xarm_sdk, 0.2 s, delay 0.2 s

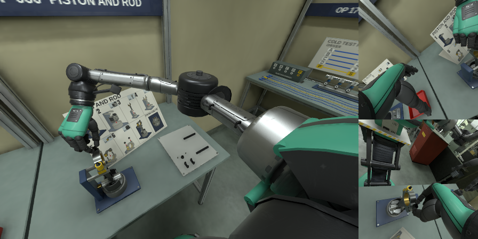R 462 37 234, 0 -1 -100, -75 66 0, 3, tips 15 33 125, 16 59 126, 7 44 74, -10 40 66, -21 39 60. L 401 271 312, 0 0 -100, -100 0 0, 96, tips 15 12 123, 21 -106 124, 4 -106 125, -13 -107 122, -28 -104 102. Base. Camera 88 -46 584, 63 -42 -65, -54 -84 2
right.set_servo_cartesian([461.7, 36.6, 234.0, -179.8, -0.6, -131.0])
right.set_gripper_position(27)
right.move_thumb(14.9, 33.4, 124.5)
right.move_index(15.6, 59.4, 125.7)
right.move_middle(6.6, 43.6, 73.6)
right.move_ring(-9.9, 40.5, 65.9)
right.move_little(-21.1, 38.8, 59.6)
left.set_servo_cartesian([401.4, 271.0, 312.1, 180.0, 0.0, -89.9])
left.set_gripper_position(850)
left.move_thumb(15.1, 12.0, 123.1)
left.move_index(21.1, -105.7, 124.2)
left.move_middle(4.0, -106.2, 125.3)
left.move_ring(-12.5, -106.9, 121.5)
left.move_little(-28.1, -104.4, 102.2)
base.move(0.0, 0.0, 0.0)

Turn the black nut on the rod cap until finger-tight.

right.set_servo_cartesian([462.3, 36.3, 233.7, -179.4, -0.3, -164.4])
right.set_gripper_position(0)
right.move_thumb(16.9, 49.6, 118.5)
right.move_index(18.2, 44.5, 119.5)
right.move_middle(6.6, 43.6, 70.7)
right.move_ring(-9.9, 40.5, 63.4)
right.move_little(-20.6, 38.9, 56.5)
left.set_servo_cartesian([401.2, 270.5, 312.3, 180.0, 0.0, -90.0])
